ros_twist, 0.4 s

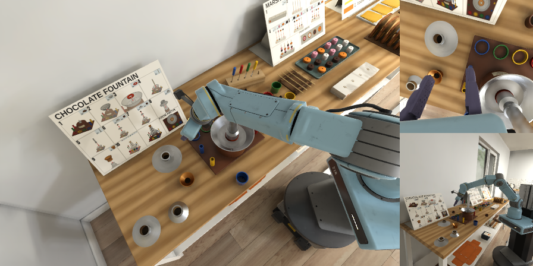R 709 -182 975, 36 -21 -91, -50 -87 0, 54. Camera 659 190 1555, 4 -50 -87, -100 4 -7

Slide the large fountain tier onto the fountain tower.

twist: {linear: {x: 0.136, y: 0.022, z: -0.175}, angular: {x: -0.24, y: -0.42, z: 0.05}}
gripper: {position: 0.054}
